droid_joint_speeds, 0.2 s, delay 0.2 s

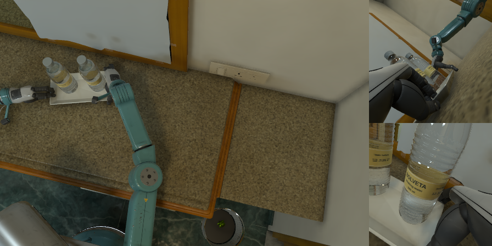R joints 111 -2 -67 37 76 -56 20, 796 49 771, -8 35 -93, 94 34 5, 96, tips 16 -21 117, 21 117 118, 4 113 121. L joints 89 58 -64 76 -20 48 84, 710 249 779, 42 -61 -67, -21 65 -73, 0, tips 15 -38 123, 21 -51 125, 4 -52 124. Torso joints 30. Camera 412 -348 1900, 26 6 -96, 23 -97 0

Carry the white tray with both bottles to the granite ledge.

[0.07, -0.04, 0.04, -0.09, 0.02, -0.06, -0.04, 0.00, -0.003, 0.010, 0.006, 0.000, -0.005, 0.003, 0.000, 0.000, 0.000, 0.08, 0.02, -0.01, 0.04, -0.04, -0.01, 0.11, 1.00, 0.002, -0.022, -0.008, -0.001, 0.006, -0.002, 0.000, 0.000, 0.000, 0.000]
